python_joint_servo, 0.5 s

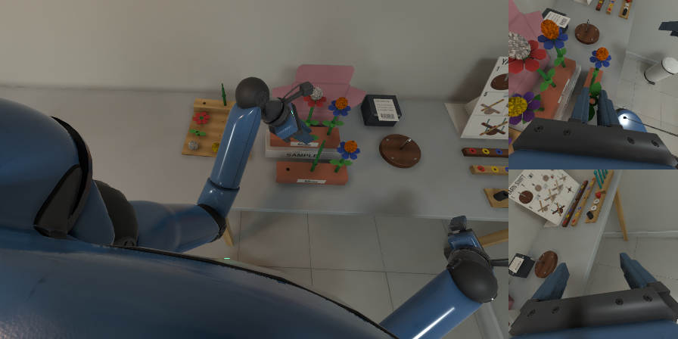R joints 30 -15 128 0 -58 -158, 454 -432 962, 71 -41 -57, -65 -70 -30, 94. L joints -5 16 120 36 -105 143, 534 53 1058, 34 -59 -73, -87 -49 0, 19. Torso joints 695. Base. Camera 91 26 1604, 45 19 -87, 39 -92 0
right.servo_j([0.524, -0.261, 2.237, 0.001, -1.017, -2.762])
right.gripper.move(0.094)
left.servo_j([-0.081, 0.271, 2.102, 0.620, -1.836, 2.503])
left.gripper.move(0.019)
torso.move(0.695)
base.move(0.000, 0.000, 0.000)

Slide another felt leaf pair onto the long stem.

left.servo_j([-0.179, 0.338, 2.002, 0.542, -1.793, 2.539])
left.gripper.move(0.015)
